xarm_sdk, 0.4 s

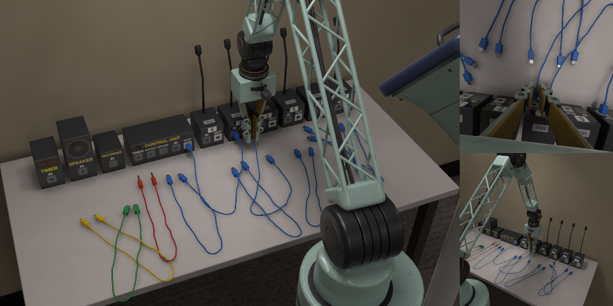R -16 -692 52, 0 0 -100, 100 0 0, 14. Base. Camera 625 729 1317, -28 -70 -65, -93 37 0
arm.set_servo_cartesian([-16.2, -692.1, 52.0, 179.9, -0.1, 90.3])
arm.set_gripper_position(69)
base.move(0.0, 0.0, 0.0)

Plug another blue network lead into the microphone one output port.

arm.set_servo_cartesian([-15.7, -700.7, 52.1, 179.8, -0.2, 90.3])
arm.set_gripper_position(0)
base.move(-0.2, 0.0, 0.0)
